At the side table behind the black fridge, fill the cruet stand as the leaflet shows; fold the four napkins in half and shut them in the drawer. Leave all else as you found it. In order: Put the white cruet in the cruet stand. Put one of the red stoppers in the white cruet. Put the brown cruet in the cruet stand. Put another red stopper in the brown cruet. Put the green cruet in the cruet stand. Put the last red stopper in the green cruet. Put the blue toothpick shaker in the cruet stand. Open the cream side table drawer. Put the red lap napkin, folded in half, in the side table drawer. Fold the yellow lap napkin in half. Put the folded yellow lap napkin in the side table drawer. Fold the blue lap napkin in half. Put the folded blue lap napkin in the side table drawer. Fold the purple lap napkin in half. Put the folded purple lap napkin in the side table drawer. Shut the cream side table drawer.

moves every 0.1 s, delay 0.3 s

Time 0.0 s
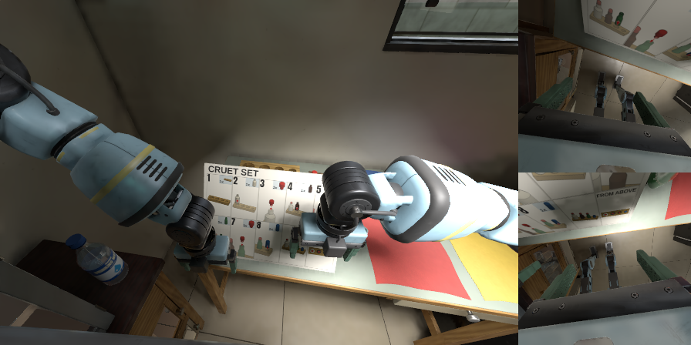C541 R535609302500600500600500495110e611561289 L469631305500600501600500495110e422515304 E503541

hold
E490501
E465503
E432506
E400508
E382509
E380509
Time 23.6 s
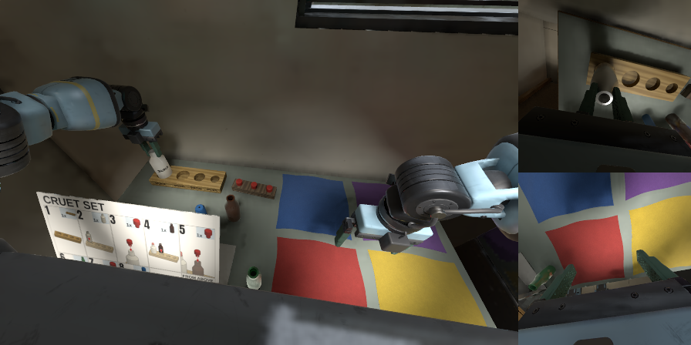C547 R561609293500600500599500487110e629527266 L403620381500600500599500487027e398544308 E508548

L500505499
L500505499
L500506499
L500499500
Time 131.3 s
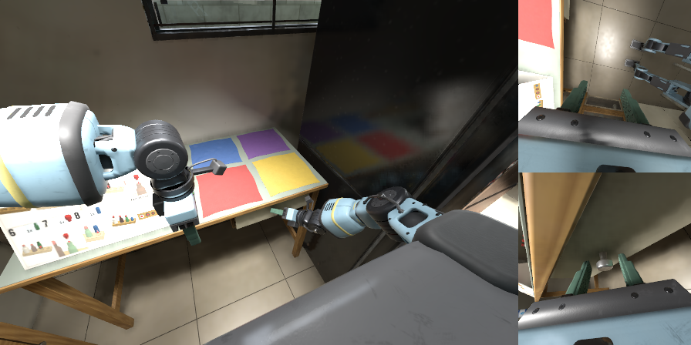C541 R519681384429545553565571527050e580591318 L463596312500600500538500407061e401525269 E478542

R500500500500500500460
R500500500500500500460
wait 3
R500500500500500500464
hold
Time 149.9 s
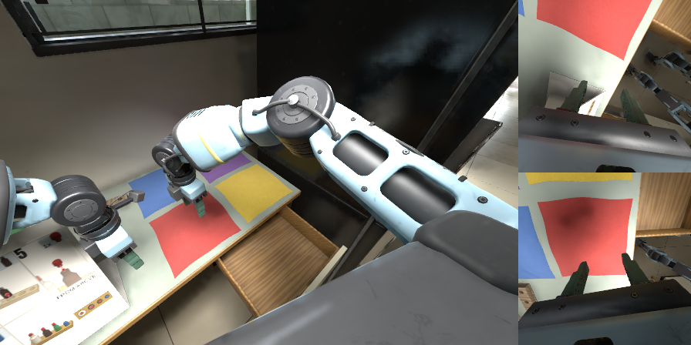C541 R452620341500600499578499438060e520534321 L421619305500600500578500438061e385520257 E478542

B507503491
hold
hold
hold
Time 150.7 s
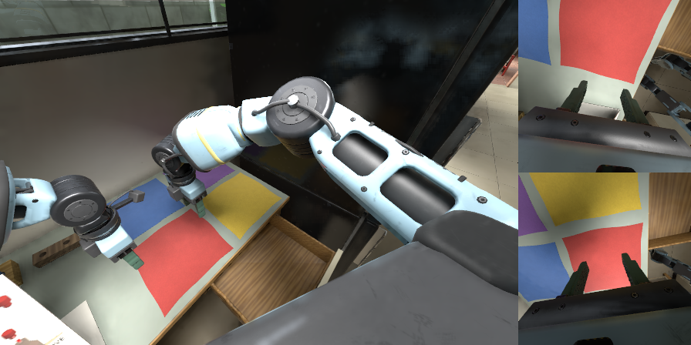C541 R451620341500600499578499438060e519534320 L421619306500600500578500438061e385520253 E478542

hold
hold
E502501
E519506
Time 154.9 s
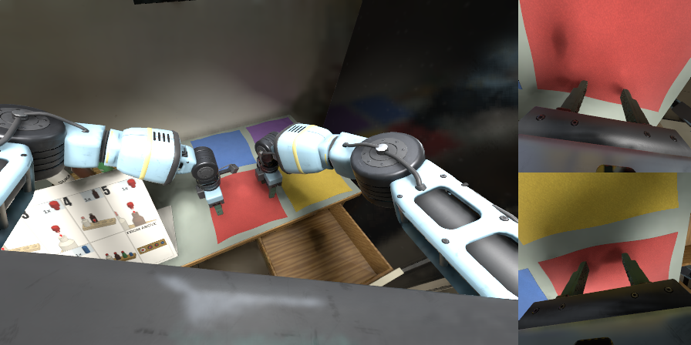C549 R509650355500600500537500407060e554560303 L463650339500600500538500407061e407551310 E505550

R499503500 L500503500
R500504500 L500503500
R500504500 L500503500
R500503500 L500503501
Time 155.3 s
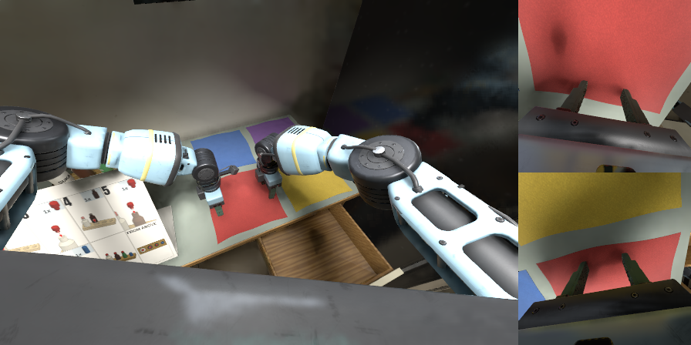C549 R509651355500600500537500407060e554561303 L463651339500600500538500407061e407552310 E505550

R500503500 L500503500
L500503500
L500503500499500500497
hold
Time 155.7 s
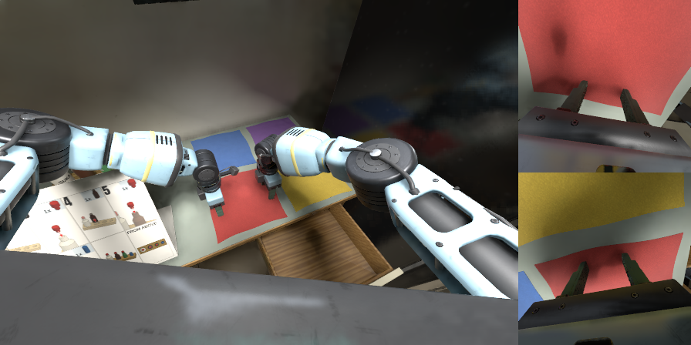C549 R509652356500600500537500407060e553562303 L463652340500600501538500408061e408553310 E505550

hold
hold
hold
R500503500500500500495 L500503499499501500497
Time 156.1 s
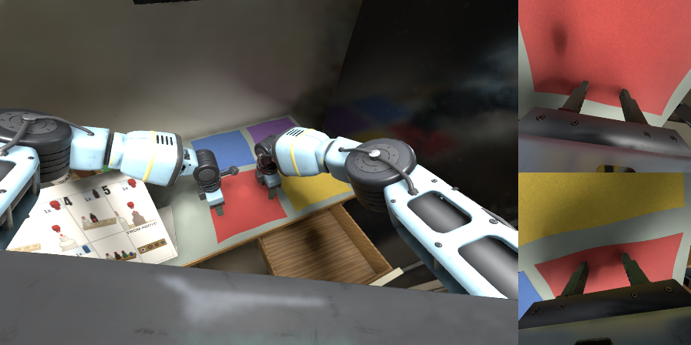C549 R509652356500600500537500407060e553562303 L463652340500600501538501408058e408553310 E505550

hold
L501503499499500499500
hold
R500503500500500500494 L501503499499500499495
hold
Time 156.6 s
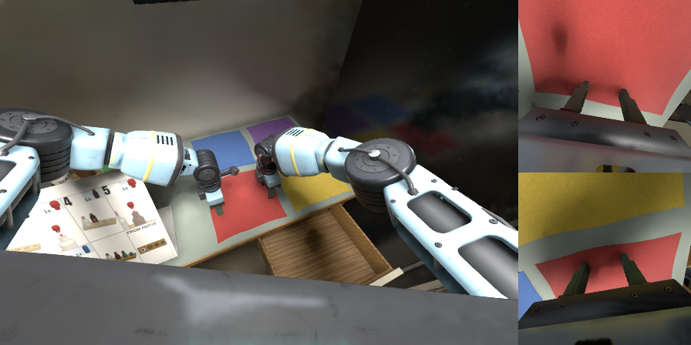C549 R509652355500600500537500407056e553562303 L463652340499600501538501407055e408553310 E505550

hold
hold
R500502500500500500495 L501502498499500500495
L501503498
R501503500500500501497 L500503498499500499497
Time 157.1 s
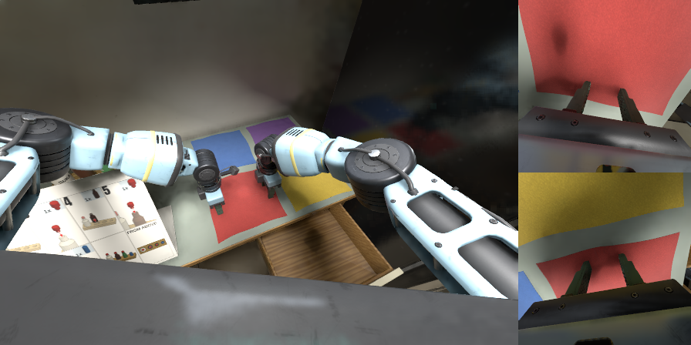C549 R509652355500600500537500407050e553562303 L463652340500600501538501407050e408553310 E505550

hold
R501503500500500500497 L500503498499500500497
hold
R500503501
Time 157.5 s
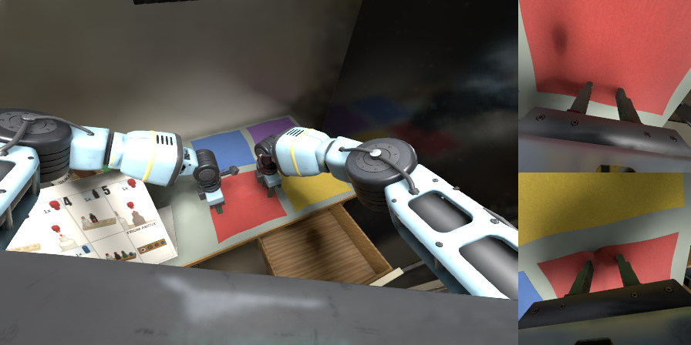C549 R509652355500600500537500407043e553562303 L463652340500600501538501408043e408553310 E505550

L500504498
R500503501500500500495 L500504498499500499495
hold
R500503500500500500497
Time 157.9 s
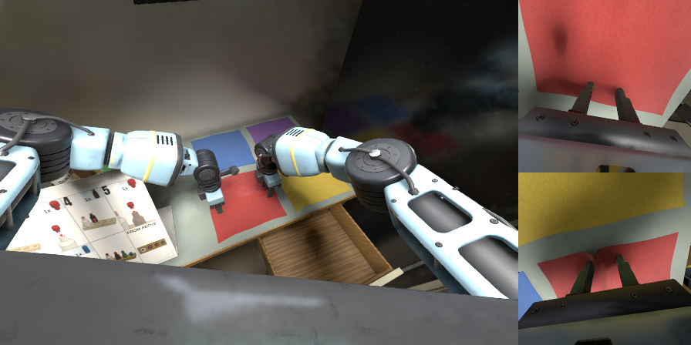C549 R509652355500600500537500407041e553562303 L463652340499600501538501408040e408553310 E505550

hold
R501503500500500500497 L500503498499500500494
hold
R500503500500500500497
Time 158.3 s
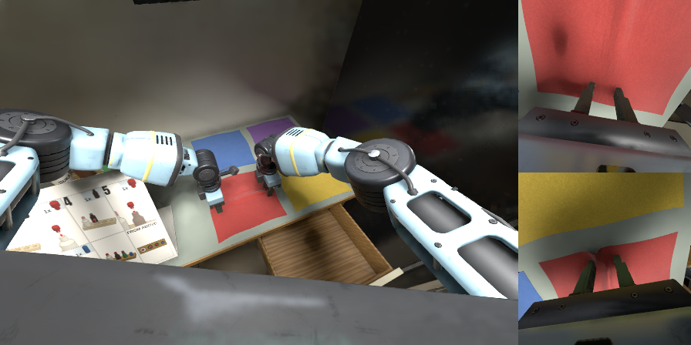C549 R508652355500600500537500407034e553562303 L463652340500600501538501407036e408553310 E505550

L500504498
R500503500500500500497 L500504498499500500495
hold
R501503500500499501497
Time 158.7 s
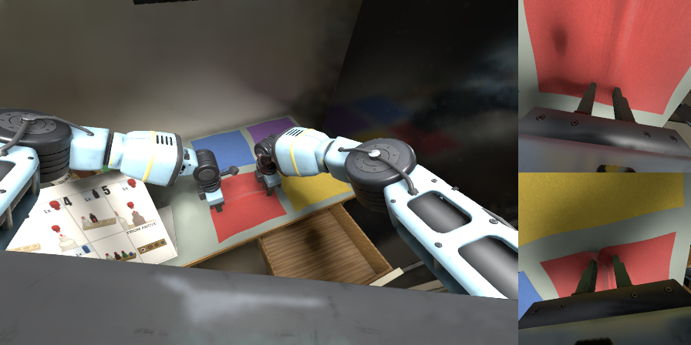C549 R508652355500600500537500407029e553562303 L463652340500600501538501407030e408553310 E505550

hold
R500504500500500500497 L500503498499500500494
hold
R500503501 L500504499
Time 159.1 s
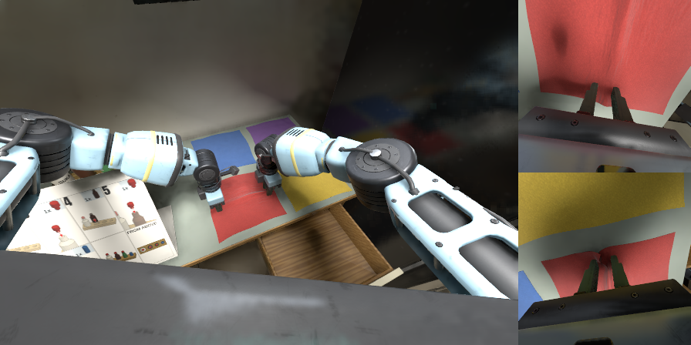C549 R509652355499600500538500407023e553562303 L463652340500600501538501407026e408553310 E505550

hold
R500503501500500500494 L500504498499500499495
hold
R501503500 L500504498
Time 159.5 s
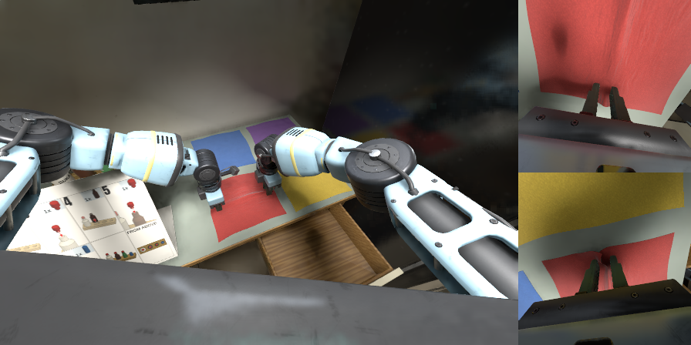C549 R509652355500600500538500407021e553562303 L463652340499600501538501407020e408553310 E505550

hold
R501503500500500500495 L500504498499500500494
hold
hold
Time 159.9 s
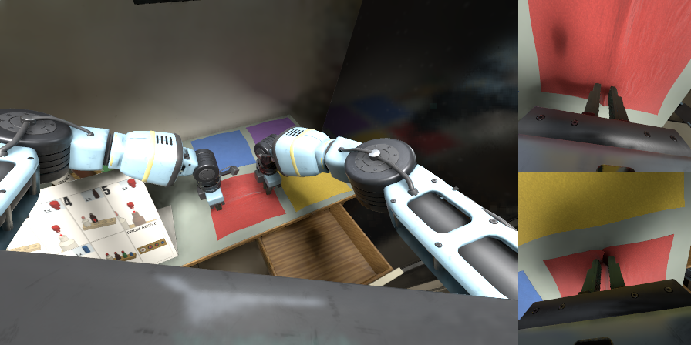C549 R509652355500600500538500407015e553562303 L463652340500600501538500408016e408553310 E505550

R501504500
R501504500500500500497 L500503498499501500497
R501503500
L499504498
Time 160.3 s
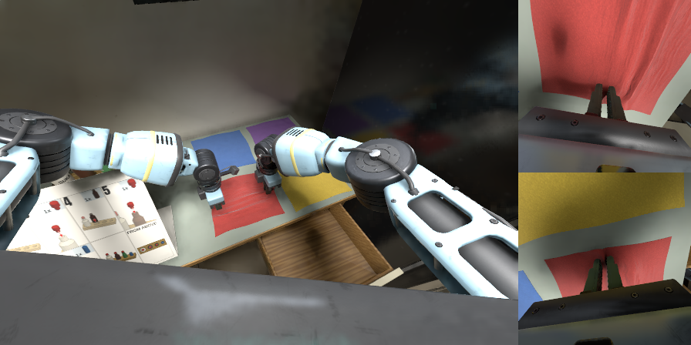C549 R508652355500600500538500407011e553562303 L463652340500600501538501408010e408553310 E505550

L499504498500500500500
R501503501500501500495 L499504498500500500495
hold
R502504501
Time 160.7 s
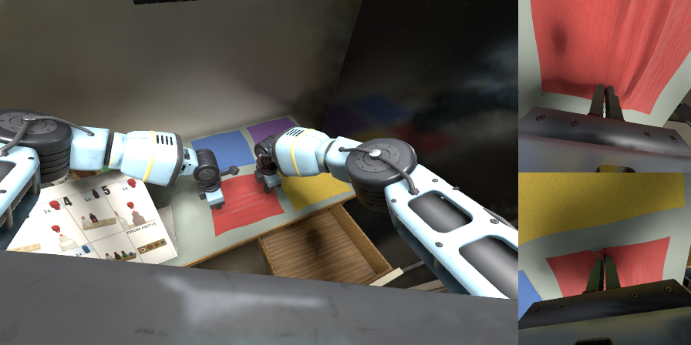C549 R508652355500600500538500408006e553562303 L464652340500600501538501407006e408553310 E505550

hold
hold
R502503501
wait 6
R502501501 L499502499
R501498501 L499499498
R501492501 L499493498
R502487501 L499487499
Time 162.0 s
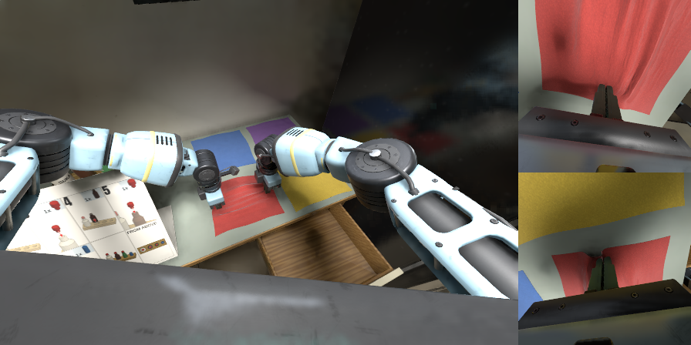C549 R508652355500600500537500407002e553562303 L464652340500600501537501407001e408553310 E505550

R502483500 L500483499499500501500
R501480500 L500481499
R502479500 L500480499
R502479500 L501479497499499500500
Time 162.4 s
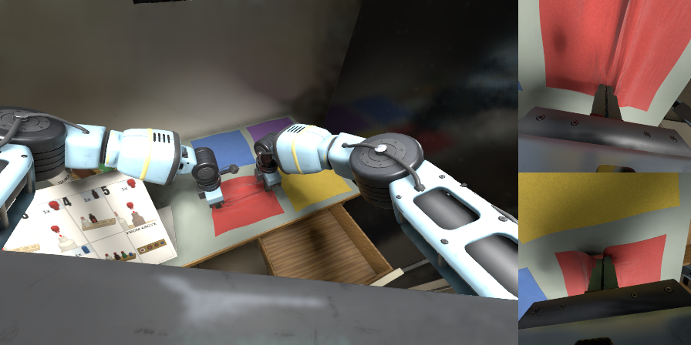C549 R508648355500600500537500407002e555558304 L464648339500600501537500407001e406550309 E505550

R503479499500499499500 L503480496
R504479498 L503480496e500486500
R505479498 L504481496
R505479498500500500500 L506481495
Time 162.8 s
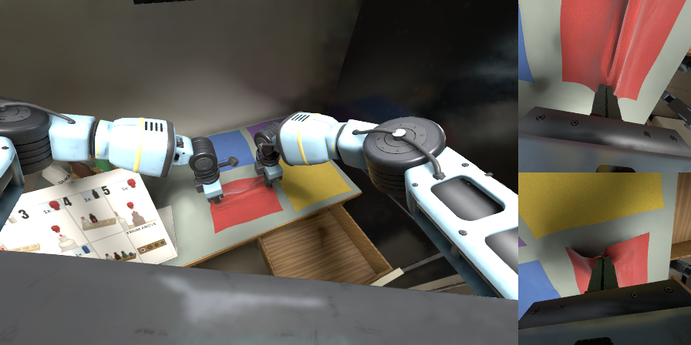C549 R508639355500600500538500407002e558551305 L464638339500600500538500408001e404545309 E505550

R506480497500499500500 L506481494499499501500
R506480497 L506481494
R506480497 L505481494
R505481497 L505482494500499500500
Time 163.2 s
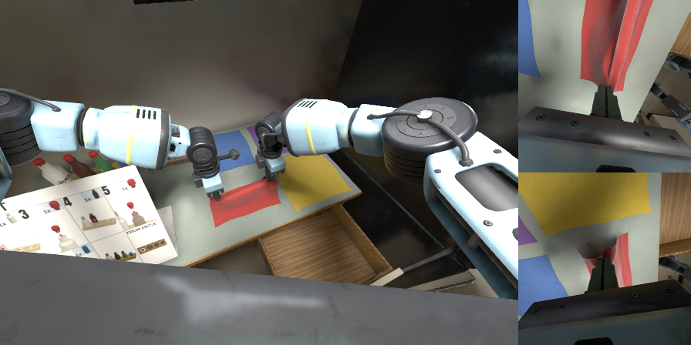C549 R510630354500600500539500408002e563543305 L467630337500600499538500408001e404540308 E505550

R505483497500499500500 L505484495
R505486497 L504487495
R503490498 L503490497
R502493500 L502493498e502493500
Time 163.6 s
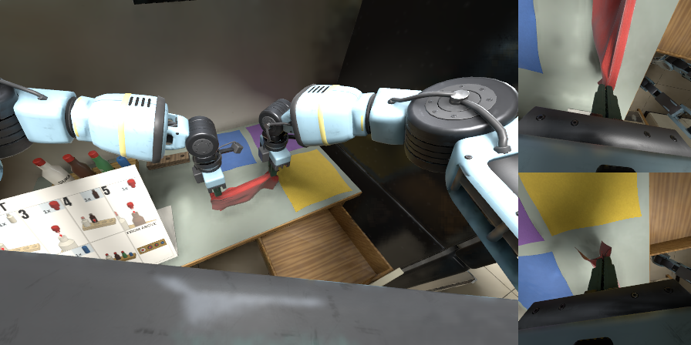C549 R512621352500600500539500408002e568537305 L469621334500600499540500408001e404536308 E505550

hold
hold
hold
hold
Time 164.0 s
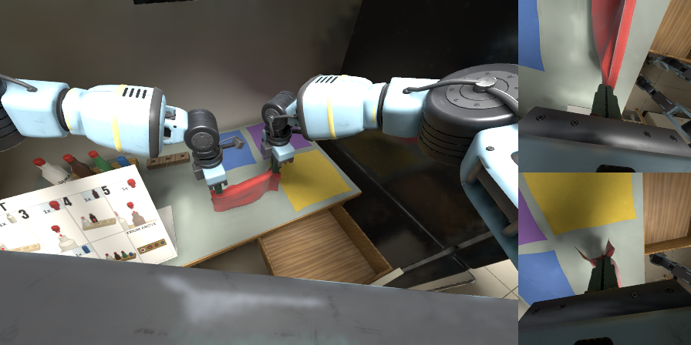C549 R514617352500600500540500408002e569535304 L471617333500600499540500408001e404533308 E505550

hold
hold
hold
hold
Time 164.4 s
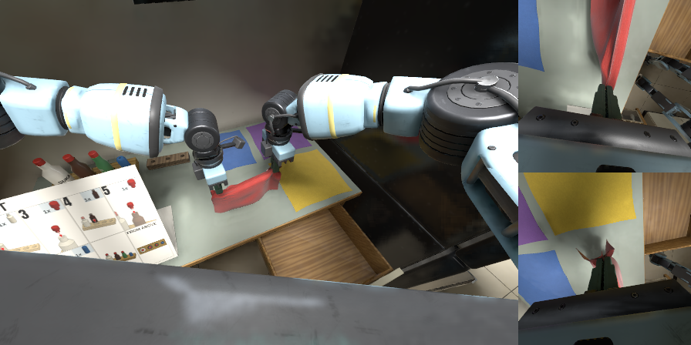C549 R514617352500600500540500408002e569535304 L471617333500600499540499408001e404533308 E505550

hold
hold
hold
hold
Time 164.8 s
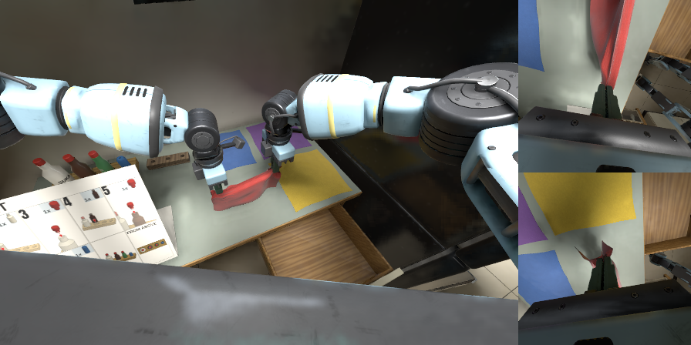C549 R514617352500600500540500408002e569535305 L471617333500600499540499408001e404533308 E505550

hold
hold
hold
hold
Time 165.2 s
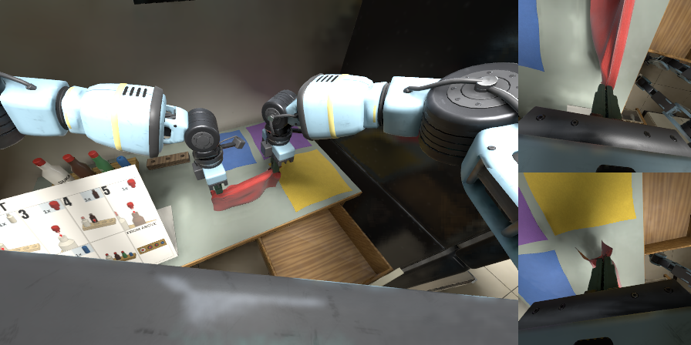C549 R514617352500600500540500408002e569535305 L471617333500600499540499408001e404533308 E505550

hold
hold
hold
R504500498 L502500498
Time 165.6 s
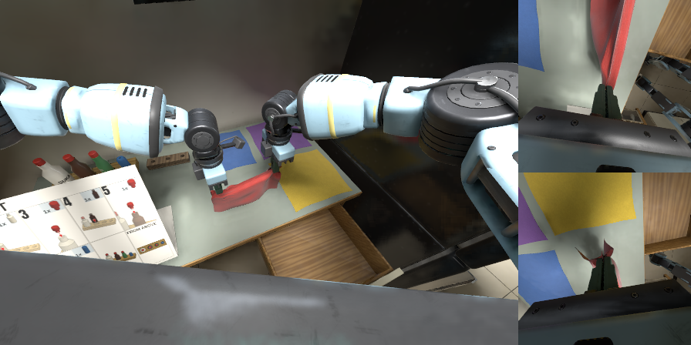C549 R514617352500600500540500408002e569535305 L471617333500600499540499408001e404533308 E505550

R507500497 L506500497
R512499496 L511500495
R517499494e515491497 L515499494
R521499491 L520499491
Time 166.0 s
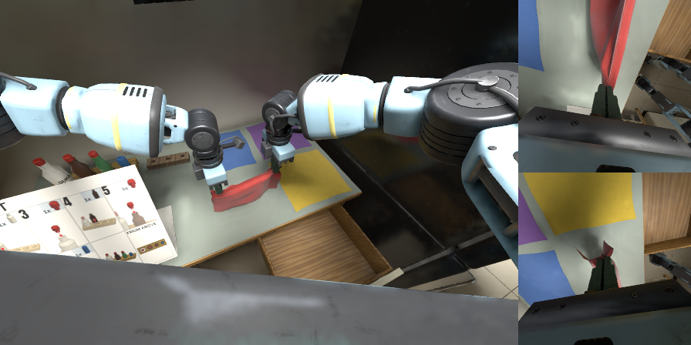C549 R515617351500600500540500408002e571535304 L472617333500600499540499408001e405533308 E505550

R524499490 L523499490
R525500489 L525500489
R526499489 L525499490
R526499489 L525499490e523497506
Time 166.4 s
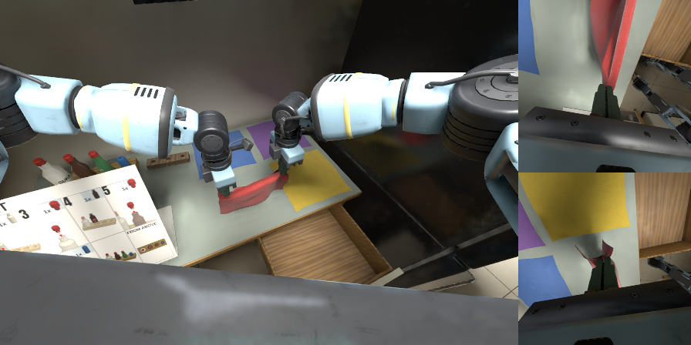C549 R522617348500600500540500408002e579531303 L479617330500600499540499408001e412533311 E505550

R526500489 L525499489500499500500
R525499489 L525499489
R525499489 L525499490
R525500489 L524499490
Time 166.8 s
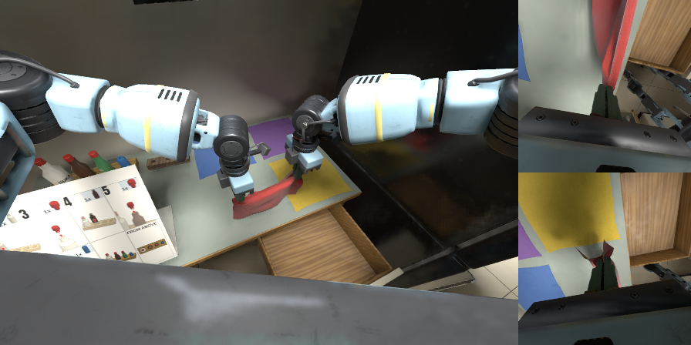C549 R533616343500600500540500408002e590529299 L490617326500600499540500408001e421533313 E505550

R525499490e520493489 L524499490
R525499490 L525499490
R525499489 L525499489
R525500489 L524500489e524500501
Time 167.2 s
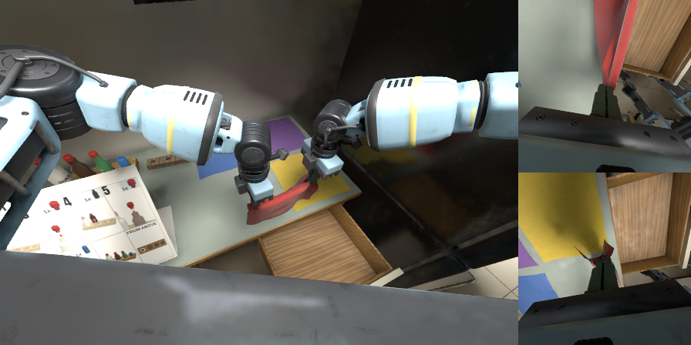C549 R544616339500600500540500408002e600526295 L501616321500600500541500409001e431533315 E505550

R525499490e523502487 L524500490e524499500
R524503489e524509486 L523503491e524503499
R523507490e520510487 L521508491e522506499
R517515493 L516516494
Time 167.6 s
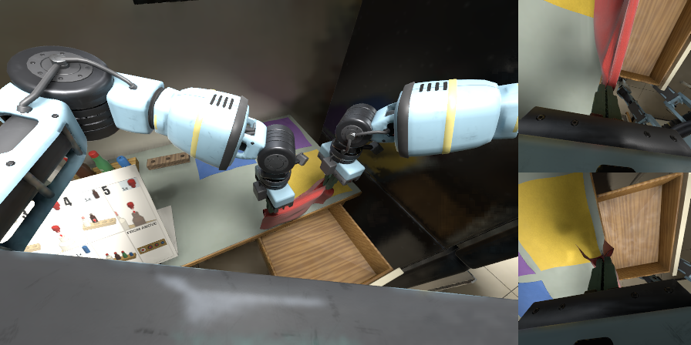C549 R555616334500600500540500408002e610525289 L512616317500600500541500409001e441534315 E505550

R511522496 L509523496
R505525499e502518502 L503526498
R502526500e501523503 L500527500
R501527500e499521504 L499527500
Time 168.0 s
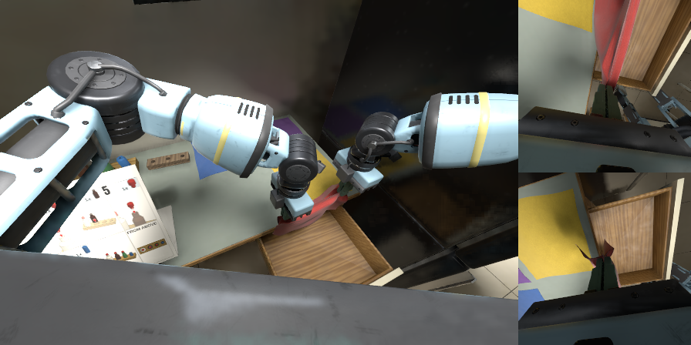C549 R563621330500600500540500408002e616530286 L520621314500600500541500409001e449538315 E505550

R501527500 L499527500
R500527500 L499527500
R500527500 L498527499
R501527500 L499527499
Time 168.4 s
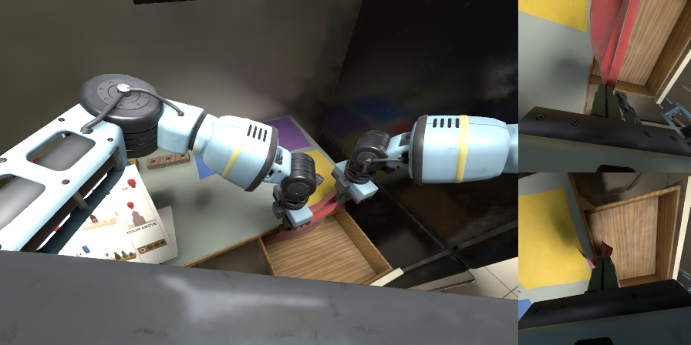C549 R564632330500600500540500408002e616539287 L521632313500600500541500409001e452545315 E505550

R501527500 L499527500e506515498
R501526500e496519503 L499527499e507515497
R501526499e498523500 L500527498e506517496
R502526496e499521498 L501527496e507518496
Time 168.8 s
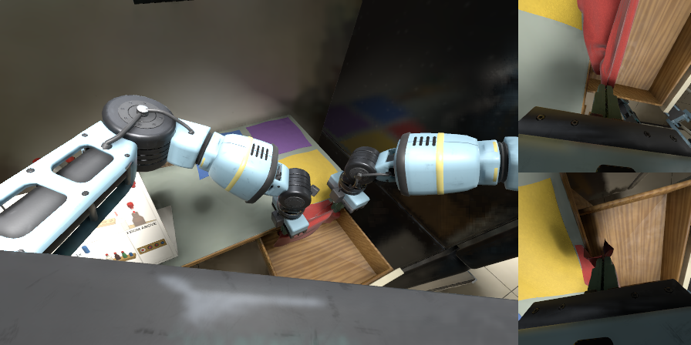C549 R564644330500600500540500408002e613546289 L521644313500600500541500409001e454553314 E505550

R504526493 L502526493
R506523489 L503523488
R507519486 L505520485
R507515484 L506516484
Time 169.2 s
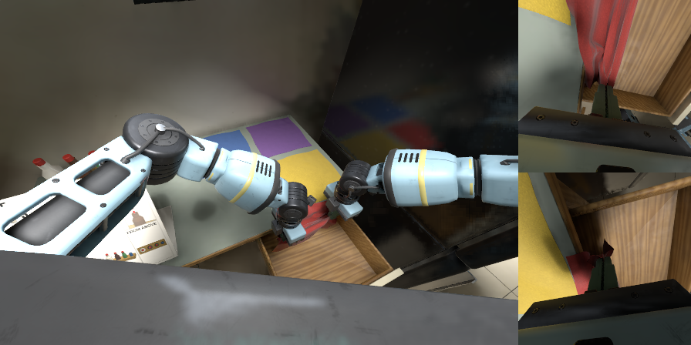C549 R565656328500600500540500408002e613555289 L522656311500600500540500409001e457560312 E505550

R507511485500500499500e507509492 L505512485
R505508489e508509492 L503508489
R504505494e506508493 L502505493
hold
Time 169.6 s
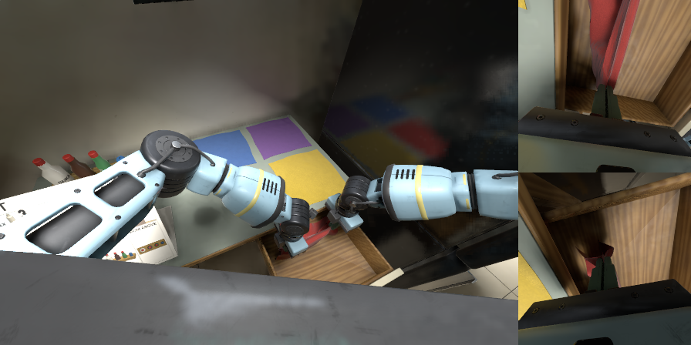C549 R567664322500600500540500408002e615559286 L524664305500600500540500408001e461566310 E505550

R501499500
L498501499
hold
hold
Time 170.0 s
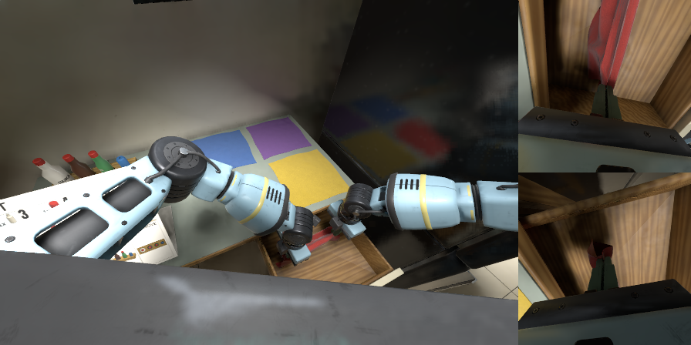C549 R569665320500600500540500408002e617561284 L525665303500600500540500409001e462567309 E505550

hold
hold
R501501499 L500501499
R502502497 L501503497
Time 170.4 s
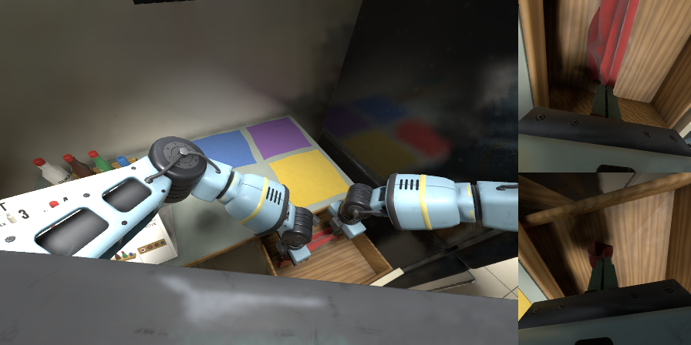C549 R569665320500600500540500408002e617561284 L525665303500600500540500408001e462567309 E505550

R503504494 L501504493
R504505492 L502505491e501509497
R505506490 L504507489e500515495
R506508488 L504509488e502515494
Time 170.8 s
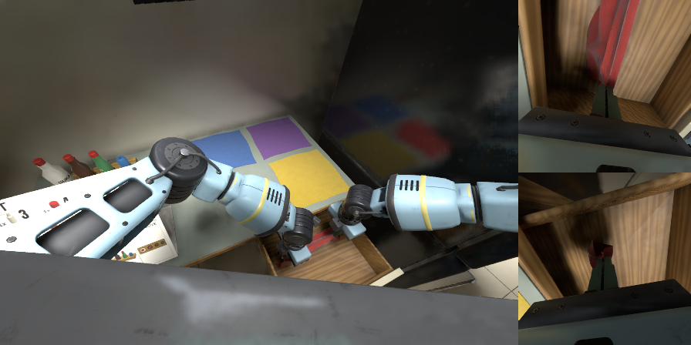C549 R569666319500600500540500408002e618562283 L526666302500600500540500408001e463568309 E505550

R506509488 L505509487e502515494
R506509487 L505509487e501517493
R506509487500500500500 L505509486e503515492
R506509488 L505509487
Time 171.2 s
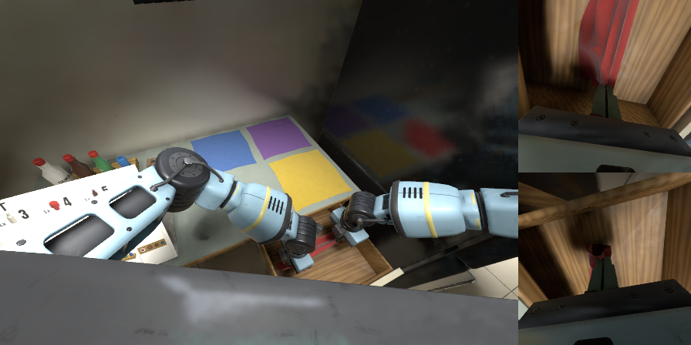C549 R571669314500600500540500408002e620563281 L528669297500600500540500408001e463574306 E505550

R506510488e506509491 L505511488
R506511488e507513488 L504512488e504515492
R505512490e505512490 L504512489e500519490
R505512491 L504512490e502516490
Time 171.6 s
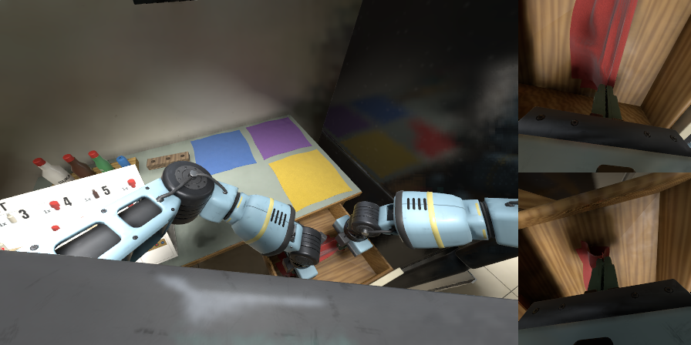C549 R574673308500600500540500408002e622566278 L530674291500600500540500408001e466579303 E505550

R505513491 L503513490e504513490
R505513491 L504513490e503514489
R504512492 L503512491e501515489
R503509493 L502510493e500513491
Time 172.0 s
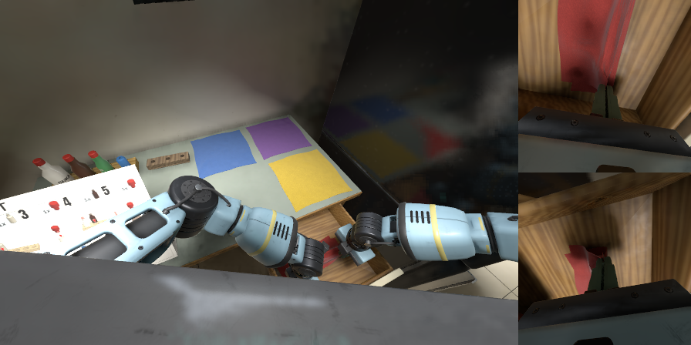C549 R576678303500600500540500408002e623570274 L532679287500600500540500408001e467586299 E505550

R503506496 L501507495e501508494
R502505498 L501505497
R501502499 L500503499
R501501500
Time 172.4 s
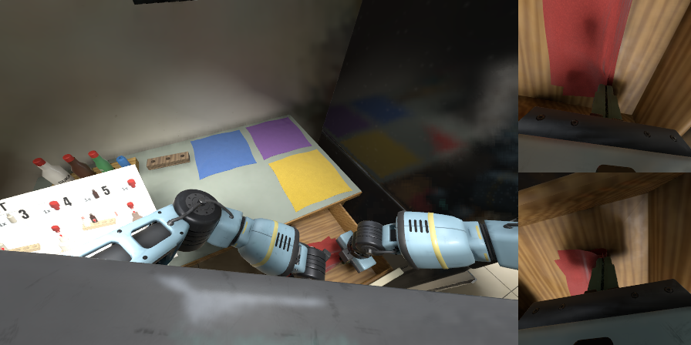C549 R577683300500600500540500408002e624572273 L534683283500600500540500408001e467591295 E505550

hold
hold
R501500501500500500528 L499500500500500500529
hold
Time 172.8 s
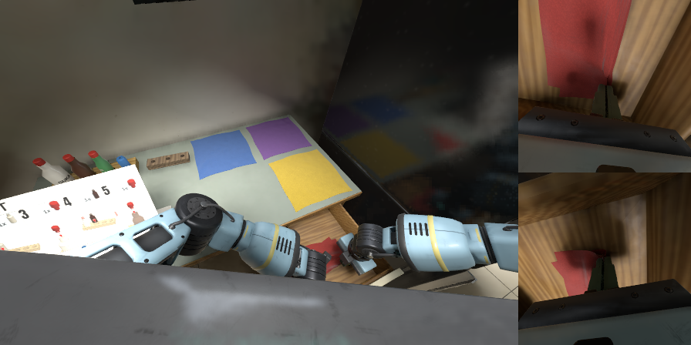C549 R577684300500600500540500408002e624573273 L534684283500600500540500408001e468592295 E505550

hold
R499499500
hold
hold
